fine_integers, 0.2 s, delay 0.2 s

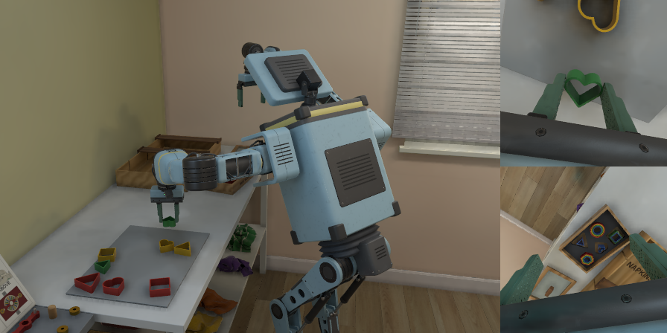R 431 20 412, 0 0 -100, 0 100 0, 110. L 272 523 81, 0 0 -100, 61 80 0, 45. Base. Camera -1098 1235 841, 74 -58 -35, -62 -79 1
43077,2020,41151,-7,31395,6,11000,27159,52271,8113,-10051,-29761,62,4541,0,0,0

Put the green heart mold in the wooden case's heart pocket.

43144,2018,41102,-5,31402,6,11000,32753,45157,9872,-14441,-27870,36,4002,1,-1,-1
